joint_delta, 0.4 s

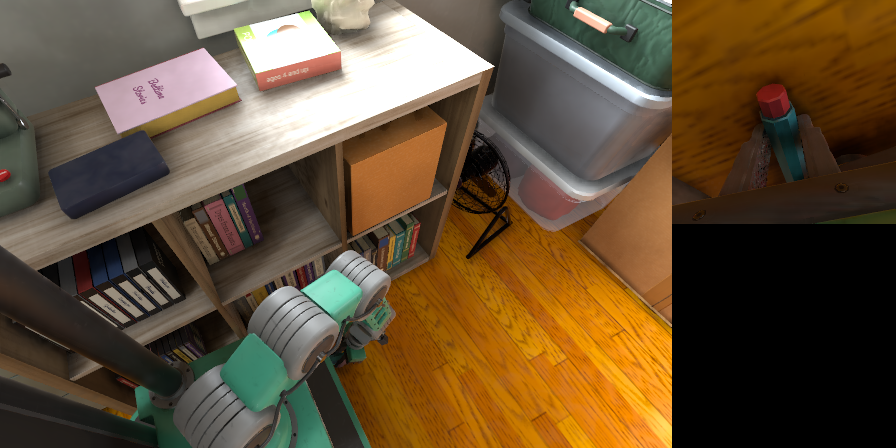R joints -22 70 31 72 -14 25 -141, 298 180 18, -38 8 -92, -22 -97 1, 29. Torso joints 45. Camera 190 -170 1245, 22 55 -81, 90 -44 -5

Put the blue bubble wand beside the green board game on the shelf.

R511507491486501518492471
